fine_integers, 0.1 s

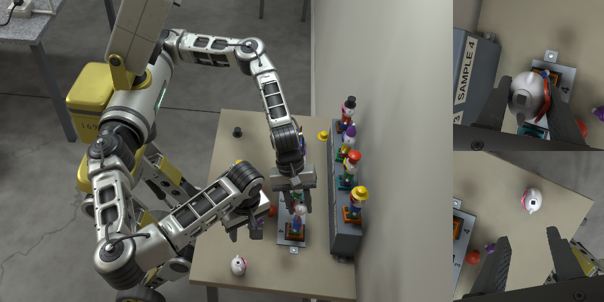R 379 -300 182, 0 0 -100, -78 -62 0, 40. L 516 -174 131, 31 -32 -90, -95 -5 -31, 37. Base. Camera 432 -844 1110, -11 64 -76, 99 17 0
37931,-29959,18202,-28264,13642,58,3978,51571,-17419,13148,21562,-21578,7131,3679,0,0,0

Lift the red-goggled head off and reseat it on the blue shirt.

37928,-29960,18201,-28262,13643,59,3978,51569,-17418,11526,21563,-21585,7121,46,-16,0,-2
